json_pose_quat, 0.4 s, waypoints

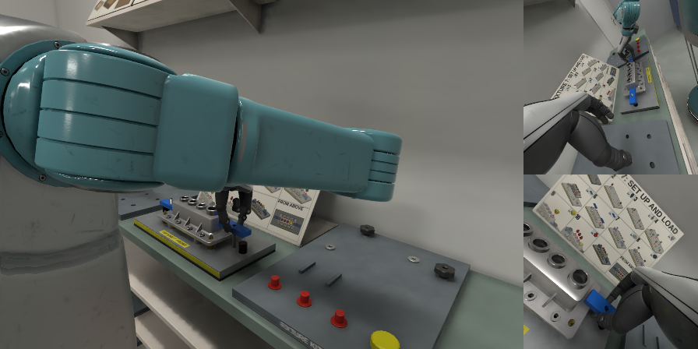R 427 -99 79, 1 0 -100, 98 -22 1, 11, tips 15 28 124, 15 63 125, 7 45 63. L 476 348 206, 0 0 -100, -40 92 0, 65, tips 15 -7 125, 21 -87 125, 4 -87 125. Base. Camera -76 -456 355, 84 49 -25, 51 -86 4
{"right": {"position": [0.427, -0.099, 0.079], "rotation": [0.003, 0.780, 0.625, 0.005], "gripper": 0.011, "thumb": [0.015, 0.028, 0.124], "index": [0.015, 0.063, 0.125], "middle": [0.007, 0.045, 0.063]}, "left": {"position": [0.476, 0.348, 0.206], "rotation": [0.000, -0.206, 0.979, 0.000], "gripper": 0.065, "thumb": [0.015, -0.007, 0.125], "index": [0.021, -0.087, 0.125], "middle": [0.004, -0.087, 0.125]}, "base": [0.000, 0.000, 0.000]}

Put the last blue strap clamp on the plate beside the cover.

{"right": {"position": [0.426, -0.099, 0.070], "gripper": 0.000, "thumb": [0.016, 0.042, 0.120], "index": [0.018, 0.049, 0.121]}, "left": {"index": [0.021, -0.088, 0.125]}}
